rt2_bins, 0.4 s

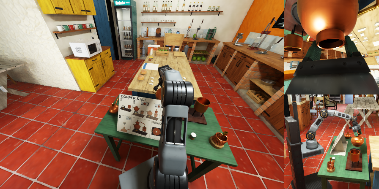R 530 -319 1035, 16 -38 -91, 93 36 1, 69. Base. Camera 19 131 1483, 71 -32 -63, -41 -91 0

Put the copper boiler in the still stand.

0 81 80 121 128 128 128 95 128 128 128
